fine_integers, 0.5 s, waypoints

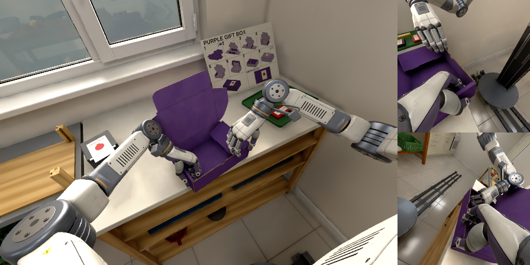R 465 -95 920, -8 6 -100, -3 100 6, 36, tips 16 22 125, 21 72 126, 4 73 128, -12 73 122, -27 75 109. L 467 119 876, -48 16 -86, 13 99 11, 4, tips 18 -39 123, 21 -59 125, 4 -56 123, -12 -54 120, -27 -56 109. Base. Camera 157 179 1440, 65 -24 -72, -43 -90 -9
46484,-9548,92038,455,-30641,-965,3588,1553,2184,12455,2115,7211,12559,371,7332,12790,-1244,7333,12193,-2722,7456,10918,46747,11945,87600,-1293,-26203,-1909,354,1759,-3879,12299,2112,-5860,12518,373,-5606,12344,-1214,-5425,11977,-2673,-5625,10880,0,0,0

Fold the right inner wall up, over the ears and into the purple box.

46609,-10012,91953,320,-30647,-958,6186,1463,1069,12406,2116,8736,12449,371,8760,12556,-1245,8220,12191,-2722,8476,10934,46650,11980,86976,-1369,-26127,-1964,0,1612,-7265,10402,1967,-3734,11597,417,-5088,12108,-1218,-5530,12080,-2679,-5618,10881,1,-10,-3
